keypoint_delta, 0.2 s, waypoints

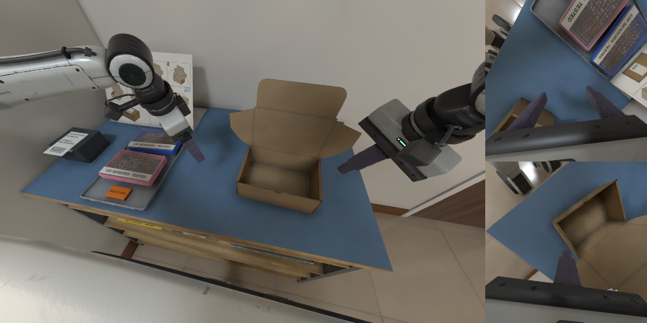R 254 316 244, -10 95 31, -52 -31 80, 0. L -157 347 356, 9 96 25, -57 -16 80, 100. Base. Head 12 50. Camera 479, 0 77 64, 100 0 0

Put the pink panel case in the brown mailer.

R510492503488502487493502490 L465508505512502504489503478 B500500500
